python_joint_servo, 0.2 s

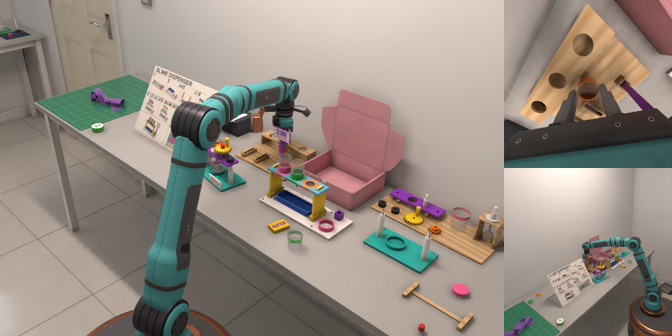R joints -15 18 85 0 77 -128, 810 199 883, 0 0 -100, -61 -80 0, 41. Base. Camera -519 -999 1838, 60 62 -51, 72 -69 0
arm.servo_j([-0.260, 0.315, 1.484, -0.003, 1.341, -2.231])
arm.gripper.move(0.041)
base.move(0.000, 0.000, 0.000)

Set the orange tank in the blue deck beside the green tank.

arm.servo_j([-0.260, 0.314, 1.480, -0.003, 1.346, -2.231])
arm.gripper.move(0.038)
